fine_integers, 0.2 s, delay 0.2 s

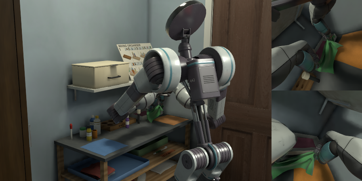R 795 -304 125, 19 7 -98, 96 -21 17, 0, tips 21 50 151, 30 69 153, 6 70 154. L 741 -167 117, 27 12 -96, -93 29 -22, 0, tips 22 -52 152, 30 -70 154, 6 -66 153. Base. Camera -1296 1068 718, 86 -47 -19, -48 -88 0
79526,-30390,12521,23782,19254,2908,0,2142,4976,15115,2991,6909,15334,560,7020,15356,74133,-16701,11689,-17170,22782,-976,0,2228,-5227,15156,2993,-7013,15415,605,-6640,15304,0,0,0

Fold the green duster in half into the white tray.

79541,-30420,12519,23786,19244,2909,0,2218,5624,14905,2965,6470,15178,578,6766,15247,74109,-16682,11693,-17166,22784,-973,0,2220,-6016,14863,2957,-6220,15123,612,-6575,15217,-5,-2,3
